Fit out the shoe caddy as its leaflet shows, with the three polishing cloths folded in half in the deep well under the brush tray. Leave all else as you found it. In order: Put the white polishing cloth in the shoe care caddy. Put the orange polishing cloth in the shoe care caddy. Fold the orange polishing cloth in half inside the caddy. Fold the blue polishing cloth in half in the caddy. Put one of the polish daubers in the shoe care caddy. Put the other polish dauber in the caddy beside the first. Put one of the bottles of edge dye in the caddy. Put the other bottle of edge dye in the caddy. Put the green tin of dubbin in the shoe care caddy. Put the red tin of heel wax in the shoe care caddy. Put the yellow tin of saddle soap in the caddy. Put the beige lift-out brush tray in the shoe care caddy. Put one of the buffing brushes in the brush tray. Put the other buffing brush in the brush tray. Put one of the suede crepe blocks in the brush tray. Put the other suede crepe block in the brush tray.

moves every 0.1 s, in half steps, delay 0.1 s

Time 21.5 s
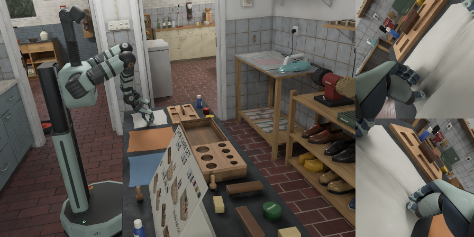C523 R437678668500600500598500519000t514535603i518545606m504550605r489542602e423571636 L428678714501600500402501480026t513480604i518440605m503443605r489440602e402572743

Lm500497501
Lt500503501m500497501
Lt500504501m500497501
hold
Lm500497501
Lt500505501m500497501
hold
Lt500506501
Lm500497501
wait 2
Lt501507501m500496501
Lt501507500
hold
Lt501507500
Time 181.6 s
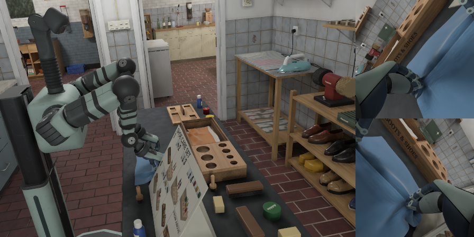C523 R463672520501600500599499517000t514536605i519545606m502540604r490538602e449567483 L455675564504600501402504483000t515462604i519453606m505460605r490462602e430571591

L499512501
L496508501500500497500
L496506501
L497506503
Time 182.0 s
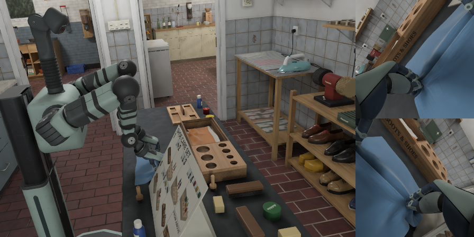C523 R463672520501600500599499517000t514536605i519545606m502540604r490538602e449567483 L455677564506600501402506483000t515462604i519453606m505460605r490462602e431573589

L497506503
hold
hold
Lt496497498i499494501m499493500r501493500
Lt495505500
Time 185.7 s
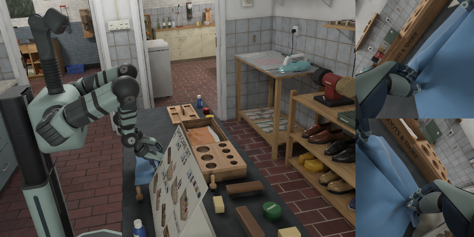C523 R463672519501600500599499517000t514536605i519545606m502540604r490538602e449567483 L454678564513599503402514483020t511463603i517430605m504430605r490429602e432576584

L482500498
L480500497
L482500498
L482500498
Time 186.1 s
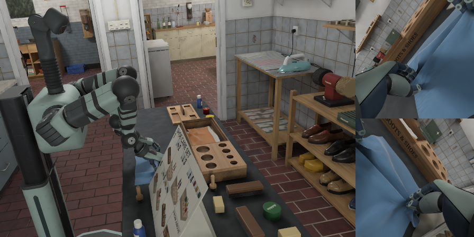C523 R463672519501600500599499517000t514536605i519545606m502540604r490538602e449567483 L450678563515599503403515483021t511464604i517430605m504430605r490429602e432578579

L480500499
L480500499
L482500498
L482500498
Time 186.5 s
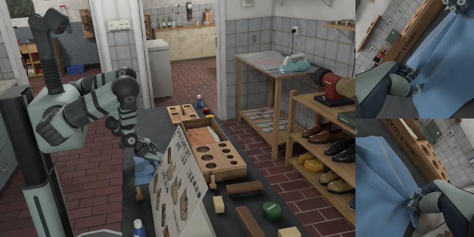C523 R463672519501600500599499517000t514536605i519545606m502540604r490538602e449567483 L447678563515599503403516483021t511464604i517430605m504430605r490429602e431579575

L482502498
L483502500
L486500500
L489500500
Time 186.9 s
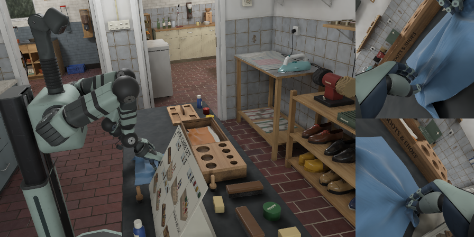C523 R463672519501600500599499517000t514536605i519545606m502540604r490538602e449567483 L444678562515599503403515483020t511463603i517430605m504430605r490429602e431580571

hold
L494500500
hold
hold
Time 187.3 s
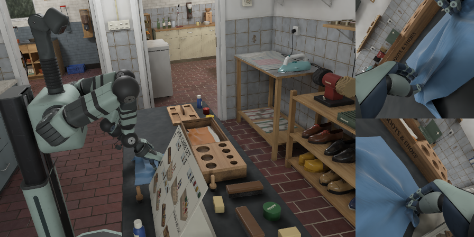C523 R463672519501600500599499517000t514536605i519545606m502540604r490538602e449567483 L443678562515599503403515483020t511463603i517430605m504430605r490429602e431580569

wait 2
L499498501
L500494500499500501500
L506490500500500503500
L511486500498500504500
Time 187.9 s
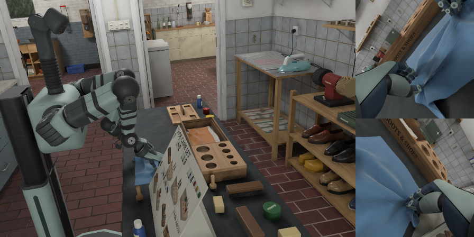C523 R463672519501600500599499517000t514536605i519545606m502540604r490538602e449567483 L443677562514599502402514483023t511465604i517430605m504430605r490429602e431579571

L518486502500500506500
L524486502500500506500
L527490502497500506500
L530494505497500506500e500492564
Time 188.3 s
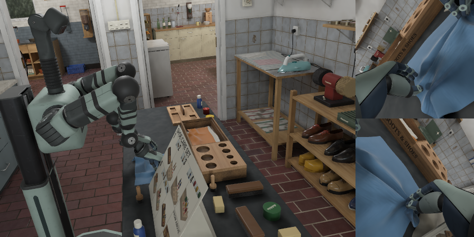C523 R463672519501600500599499517000t514536605i519545606m502540604r490538602e449567483 L447675562511599502402511483024t510466604i517430605m504430605r490429602e431574580

L527496505498500504500e500498552
L521498505500500503500
L514498503500500503500
L507498502
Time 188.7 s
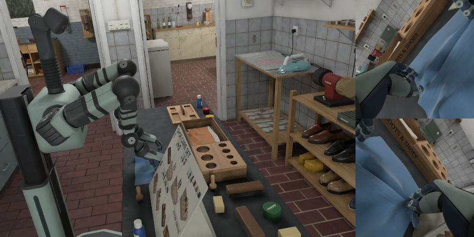C523 R463672519501600500599499517000t514536605i519545606m502540604r490538602e449567483 L453674563507600501402507483024t510466604i517430605m504430605r490429602e430573590

L503498500
hold
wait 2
Lt499511500i501509501m500509501r499510501
Lt499514500i501506501m499507502r498508502
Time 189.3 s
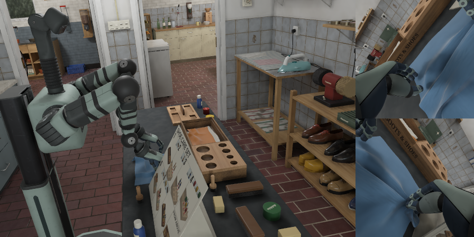C523 R463672519501600500599499517000t514536605i519545606m502540604r490538602e449567483 L455674564506600501402506483024t510466604i517430605m504430605r490429602e430573592

Lt497522501i501506502m499507502r499508501
Lt496525500i500507501m500508501r500509500
Lt497520499i500508500m500510499r501510499
Li500511499m500510499r501510499
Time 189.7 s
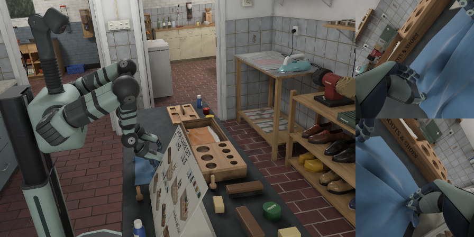C523 R463672519501600500599499517000t514536605i519545606m502540604r490538602e449567483 L455674564506600501402507483036t508487605i518438607m503438607r488439603e430573592

Lt499505499i500509499m500508499
Lm500505499
hold
Lr500501500
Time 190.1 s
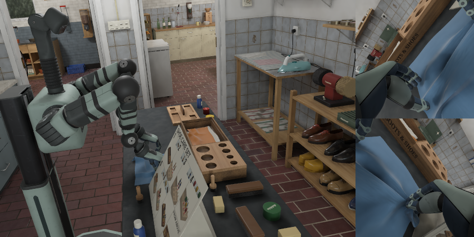C523 R463672519501600500599499517000t514536605i519545606m502540604r490538602e449567483 L455674564506600501402506483038t506498604i518448606m503448606r489448602e430573592

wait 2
L497500500
L500502500
L501502499
L501504499
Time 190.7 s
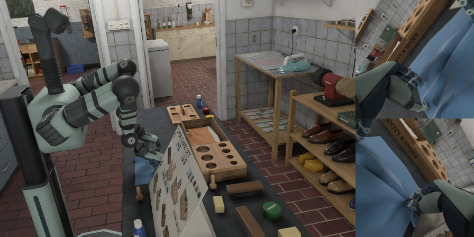C523 R463672519501600500599499517000t514536605i519545606m502540604r490538602e449567483 L455675564506600501402507483036t506499604i518450606m503450605r489450602e430573592

L500506497
L503506497
L503508497
L499510499
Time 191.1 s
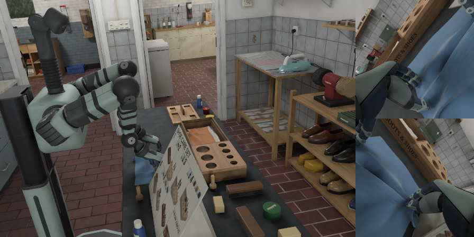C523 R463672519501600500599499517000t514536605i519545606m502540604r490538602e449567483 L456676563506600501402507483036t506499604i518450606m503450605r489450602e431574591

L497508500
L499506501
L499504501
L497502500
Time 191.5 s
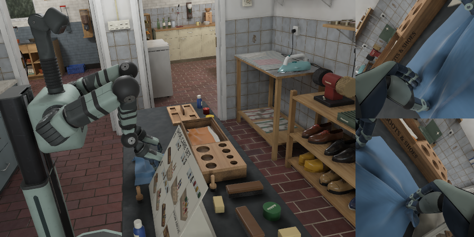C523 R463672519501600500599499517000t514536605i519545606m502540604r490538602e449567483 L456678563506600501402507483037t506499604i518450606m503450605r489450602e431576591

hold
hold
L499502501500500500500
Lt502490500
Lt504477500
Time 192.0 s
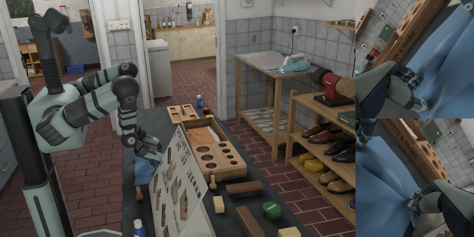C523 R463672519501600500599499517000t514536605i519545606m502540604r490538602e449567483 L456678563506600501402506483036t505499604i518450606m503450605r489450602e431576591

Lt503478502
hold
Lt504480500
Lt505477499
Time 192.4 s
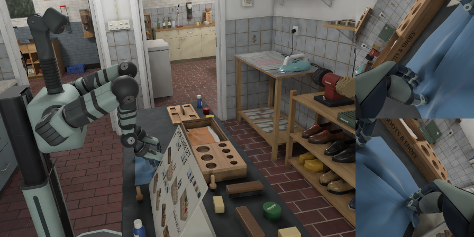C523 R462672519501600500599499517000t514536605i519545606m502540604r490538602e449567483 L455678563505600501402505483027t506489606i518450606m503450605r489450602e431575591

hold
Lt504481498
hold
hold
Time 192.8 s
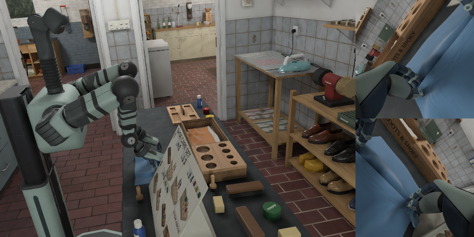C523 R463672519501600500599499517000t514536605i519545606m502540604r490538602e449567483 L456678563505600501402505483013t508476606i518450606m503450605r489450602e431575591

hold
hold
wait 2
Lt504495499i500505500m500504500r500504500
Li500507500m500505500r500505500
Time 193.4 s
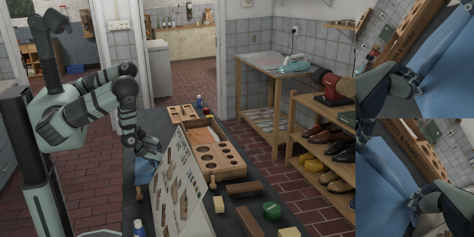C523 R463672519501600500599499517000t514536605i519545606m502540604r490538602e449567483 L456678563506600501402506483009t509472605i518450606m503450605r489450602e431576591

L501502501i500507499m500505500r500505500
Li499509498m500506500r500505500
Li499508497m500506499r500505500
L500500500t502496499m500506500r500506500
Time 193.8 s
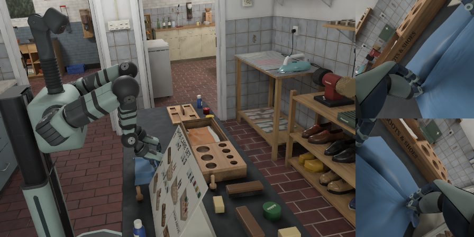C523 R463672519501600500599499517000t514536605i519545606m502540604r490538602e449567483 L456678563506600501402506483002t510471605i518456606m503456606r489456602e431576591

Lt503490497m501502498r500505500
Lt504479492i499510496m501504497
Lt505469485i498515493m501507495
Lt505469483i498517491m501508496
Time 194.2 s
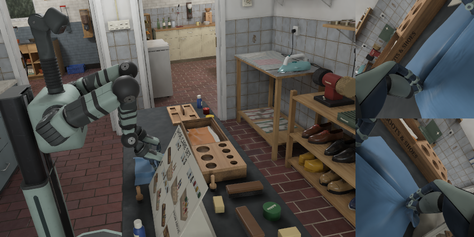C523 R463672519501600500599499517000t514536605i519545606m502540604r490538602e449567483 L456678563506600501402506483000t512464603i518460605m504460604r489461603e431576591

Lt505473484
Lt506474484i497518490m501509495
Lt506475485i498516491
hold
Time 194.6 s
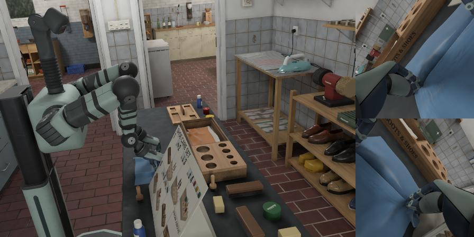C523 R463672519501600500599499517000t514536605i519545606m502540604r490538602e449567483 L456678563506600501402506483000t511460602i518462604m504459605r489462602e431576591

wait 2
L497498500
L497494500
L497490500
L497488500
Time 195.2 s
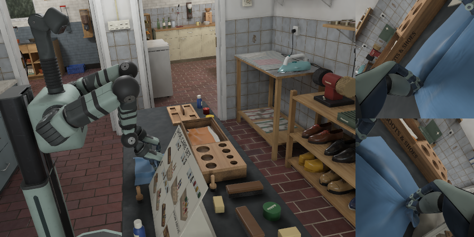C523 R463672519501600500599499517000t514536605i519545606m502540604r490538602e449567483 L456678563506600501402506483000t511460602i518462604m505459605r489462602e431575591

L497484500
L497482500
L497484500
L497486500t504481490i498511494m499507496r500496500
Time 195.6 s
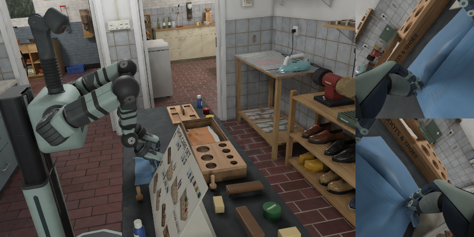C523 R463672519501600500599499517000t514536605i519545606m502540604r490538602e449567483 L456674563506600501402506483000t511460602i518462604m505459605r489462602e430573592

L497490500t502489494i500506497m499504498
L497492500t501498498i501501500m499501500
Lt501504500i500497501m501499501r500499500
Lt500503501i499497501
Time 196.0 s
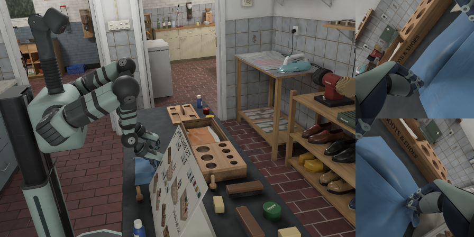C523 R463672519501600500599499517000t514536605i519545606m502540604r490538602e449567483 L456672563506600501402506483000t511460602i520462604m502459605r489458602e429571592

Lt500501500i499499500
hold
Lt500501500i501498501
Lt500509502i502491503m499491502r499492501
L499500501t500524502i503476504m498478502r499478502
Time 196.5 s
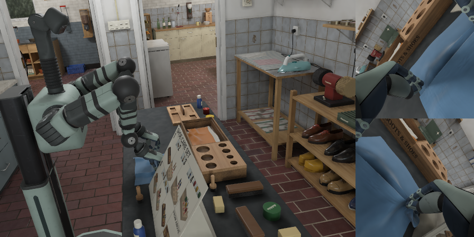C523 R463672519501600500599499517000t514536605i519545606m502540604r490538602e449567483 L456672563506600501402506483000t511463602i519460605m503458606r489458602e429570592

L499500501500500497500t500534501i501465502m498470502r500469500
L501502501500500494500t500528500i500473501m500473499r500477499
L501502501500500494500t501517499i499481498m501484498r501488498
L501502501502500493500i498490498m502493498r501493499
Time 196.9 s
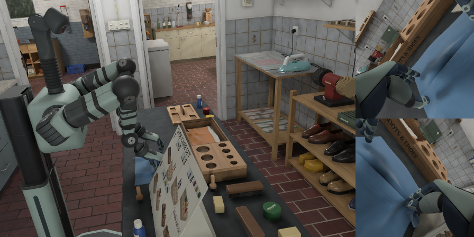C523 R463672519501600500599499517000t514536605i519545606m502540604r490538602e449567483 L456672563508600501402508483047t511491604i521433609m501431608r489431603e430571591

L501502501t501502500i498493498
L503502500502500496500i499495497m501499499
L501504501500500494500
L499504501t501499500i499498497m500500499
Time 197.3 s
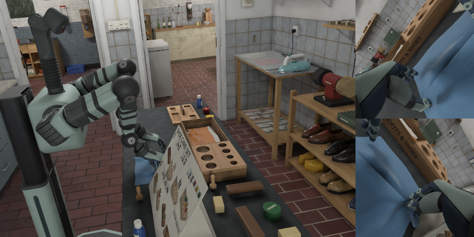C523 R463672519501600500599499517000t514536605i519545606m502540604r490538602e449567483 L458673563512599502402512483060t512498604i518425608m503424606r490424602e430572589

L499504501i499499499
L499504501
L497506500
L497506500
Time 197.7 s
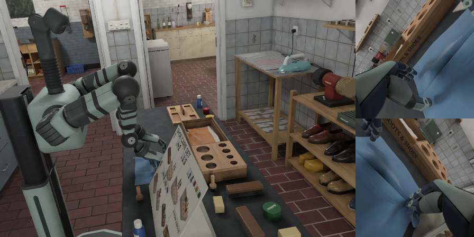C523 R463672519501600500599499517000t514536605i519545606m502540604r490538602e449567483 L458674564513599502402513483060t512497604i518424606m503424605r490424602e431574589

L499504499
L499504499
L497506500
L497506500
